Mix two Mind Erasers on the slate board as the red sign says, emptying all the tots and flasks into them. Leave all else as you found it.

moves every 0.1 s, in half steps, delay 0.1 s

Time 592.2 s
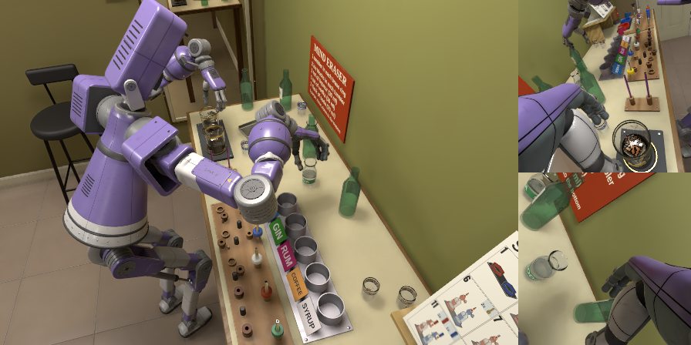C544 R532691461524590464583501556064t515507624i521587625m504586625r487587621e490657390 L444691549486598485428500569064t515493625i523414626m506414625r490460566e375685578

hold
hold
B500501494
B499504482
B498508467
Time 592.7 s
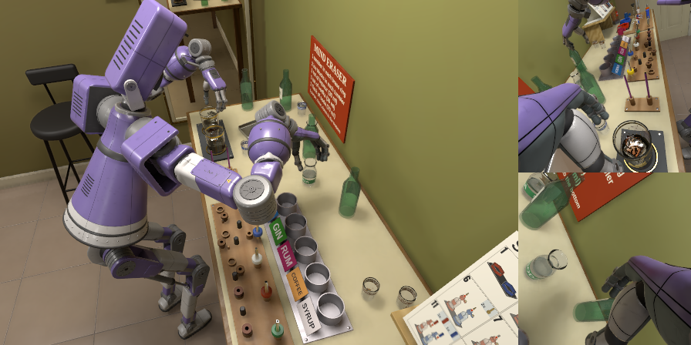C544 R532691459523590464583501555064t515507624i521587625m504586625r487587621e490657389 L445691549486598485429500570064t515493625i523414626m506414625r490460566e376685578

B497511453
B496514441
B495516433
B495518427
B495518424
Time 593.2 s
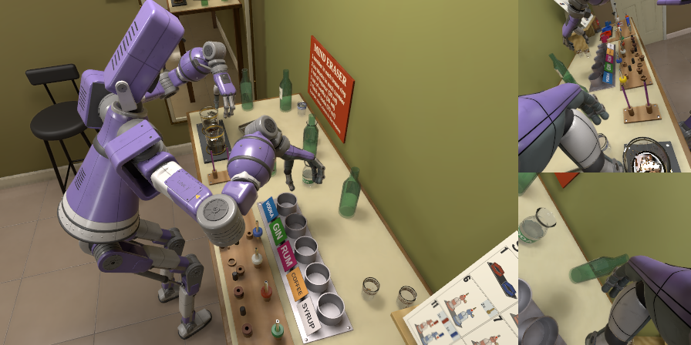C544 R523691434516591460592501538064t515507624i521587625m504586625r487587621e471657375 L456691538483598488444500583064t515493625i523414626m506414625r490460566e391685580

B496518424
B496517429
B496515436
B497512448
B498509460
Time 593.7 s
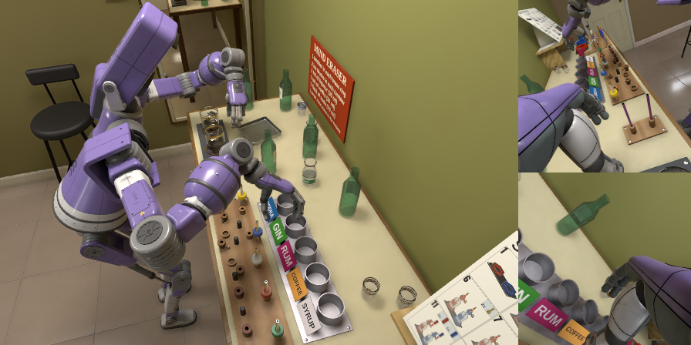C544 R504691404505591458599501514064t515507624i521587625m504586625r487587621e438657360 L466691523481598493466500594064t515493625i523414626m506414625r490460566e415685579

B498506475
hold
hold
hold
hold
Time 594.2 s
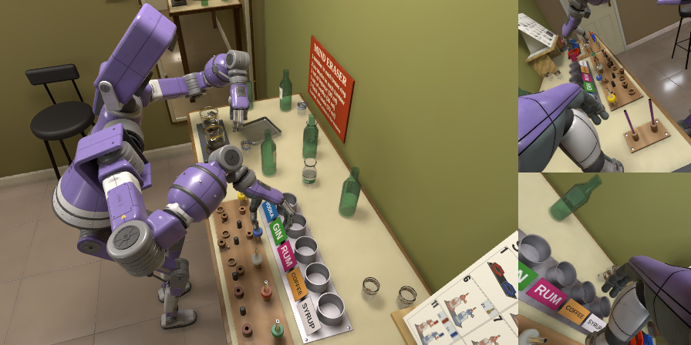C544 R499691397503590458600501507064t515507624i521587625m504586625r487587621e427657357 L467691518480598494472500596064t515493625i523414626m506414625r490460566e422685578

hold
hold
L508498507502498499500t500498500i500502500m500503500
L516494515504496495500t500496500i500504500
L530494530508490491500m500503500
